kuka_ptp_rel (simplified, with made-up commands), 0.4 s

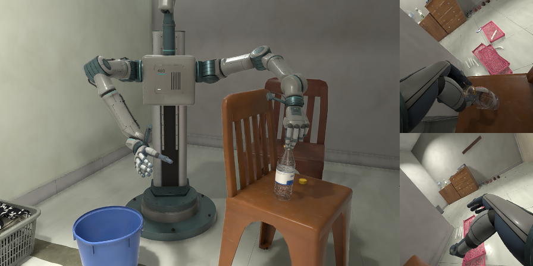R joints 100 19 29 97 -44 75 27, 640 -34 562, 57 78 -25, 82 -56 11, 93, tips 15 -10 122, 21 104 119, 4 105 123, -12 105 119, -28 101 98. L joints 120 52 35 65 120 46 153, 665 419 638, -5 -3 -100, -99 15 4, 20, tips 15 -26 122, 23 -61 122, 6 -60 124, -8 -29 70, -17 -31 63. Torso joints 490. Camera 1704 4 960, -96 9 -26, 9 100 2

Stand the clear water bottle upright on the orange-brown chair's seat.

L: GRIP(24.6)
L: SET_thumb({thumb_x 0.0, thumb_y 10.0, thumb_z 1.6})
L: SET_index({index_x 0.4, index_y -4.8, index_z 0.6})
L: SET_middle({middle_x -0.5, middle_y -8.8, middle_z 2.1})
L: SET_little({little_x 0.4, little_y 0.2, little_z -1.1})
